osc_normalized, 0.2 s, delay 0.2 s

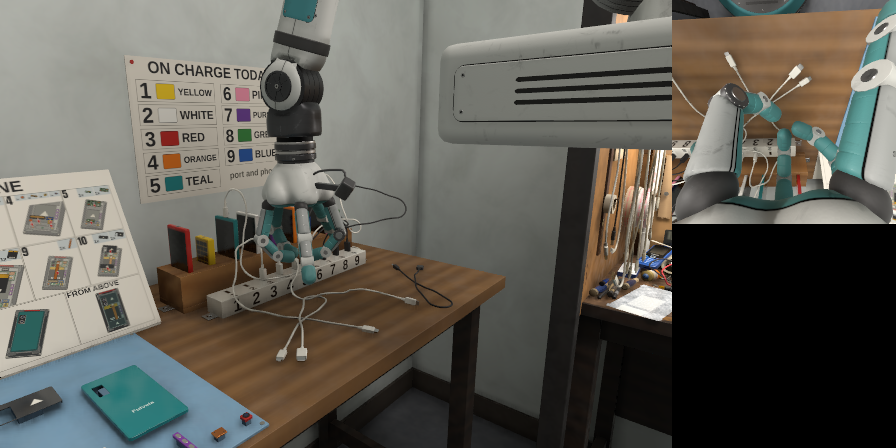R 445 112 145, -2 -1 -100, 83 55 -2, 20, tips 0 -19 132, 113 -37 129, 10 14 132, -10 14 132, -111 -36 131. Base. Camera -32 560 354, 65 -72 -23, -74 -67 -1

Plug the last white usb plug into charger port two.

[0.001, 0.004, -0.087, 0.013, -0.009, 0.002, 0.75, 0.000, 0.000, 0.000, 0.008, 0.001, -0.002, 0.000, 0.000, 0.000, 0.000, 0.000, 0.000, 0.007, 0.002, 0.007, 0.000, 0.000, 0.000]
